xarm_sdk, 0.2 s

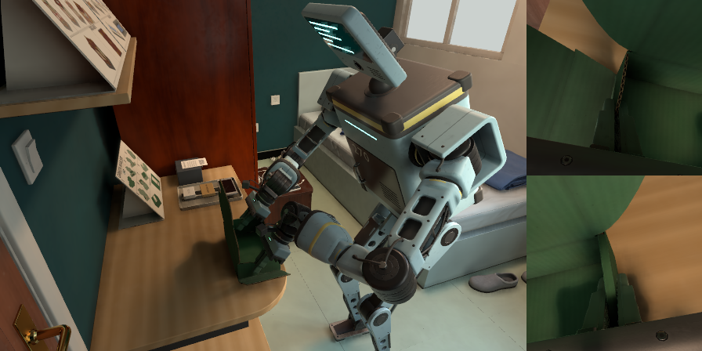R 525 -120 800, 71 -2 -70, -3 -100 0, 9. L 527 89 793, 61 -2 -79, -3 -100 0, 3. Base. Camera 709 795 1517, -25 -84 -49, -95 31 -3
right.set_servo_cartesian([525.4, -120.1, 800.1, -179.8, -45.2, -2.0])
right.set_gripper_position(67)
left.set_servo_cartesian([527.3, 88.8, 793.3, 180.0, -37.9, -1.7])
left.set_gripper_position(21)
base.move(0.0, 0.0, 0.0)

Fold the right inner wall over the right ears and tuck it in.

right.set_servo_cartesian([525.2, -121.6, 787.6, -180.4, -44.7, -1.6])
right.set_gripper_position(68)
left.set_servo_cartesian([528.1, 86.6, 792.3, 180.0, -37.9, -1.7])
left.set_gripper_position(45)
base.move(-0.1, -0.1, 0.0)
